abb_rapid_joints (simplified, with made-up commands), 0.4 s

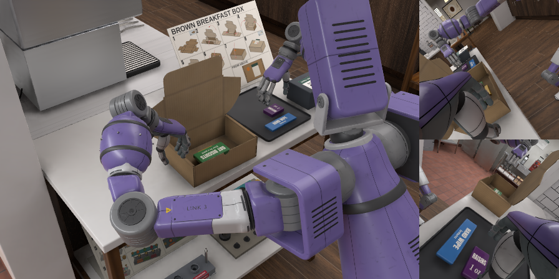R joints 112 38 -59 45 104 -100 -85, 602 -272 933, 0 0 -100, -9 100 0, 82, tips 15 -2 124, 21 95 125, 4 95 125, -13 96 122. L joints 106 61 -56 98 115 -89 -51, 475 225 992, 0 0 -100, 0 100 0, 36, tips 15 -21 124, 21 -72 125, 4 -73 125, -12 -73 121. Torso joints 352. Base. Camera -370 709 1783, 65 -46 -60, -59 -81 -2
T_ROB_R: MoveAbsJ [111.5,37.7,-59.2,45.3,104.3,-100.1,-85.0], v10, fine, tool0;
T_ROB_R: g_MoveTo 82.1;
T_ROB_R: Set_thumb [15.3,-2.0,124.5];
T_ROB_R: Set_index [21.1,95.1,125.3];
T_ROB_R: Set_middle [4.2,95.0,125.2];
T_ROB_R: Set_ring [-12.9,95.6,122.0];
T_ROB_L: MoveAbsJ [106.2,61.1,-55.8,97.6,115.3,-88.9,-51.1], v10, fine, tool0;
T_ROB_L: g_MoveTo 36.2;
T_ROB_L: Set_thumb [15.4,-21.1,124.1];
T_ROB_L: Set_index [20.7,-72.0,125.4];
T_ROB_L: Set_middle [4.2,-72.6,125.3];
T_ROB_L: Set_ring [-12.1,-73.1,121.4];
Set_torso [352.3];
Set_base [0.0,0.0,0.0];

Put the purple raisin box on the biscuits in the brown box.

T_ROB_R: MoveAbsJ [107.4,37.7,-58.7,45.6,103.4,-97.2,-87.2], v100, fine, tool0;
T_ROB_R: Set_thumb [15.4,-2.0,124.5];
T_ROB_R: Set_index [21.1,95.3,125.3];
T_ROB_R: Set_middle [4.2,95.2,125.2];
T_ROB_R: Set_ring [-12.9,95.7,122.0];
T_ROB_L: g_MoveTo 36.4;
T_ROB_L: Set_thumb [15.5,-20.8,124.1];
T_ROB_L: Set_index [20.7,-72.1,125.4];
T_ROB_L: Set_middle [4.1,-72.6,125.3];
T_ROB_L: Set_ring [-12.1,-73.0,121.3];
Set_base [0.0,-0.1,0.0];
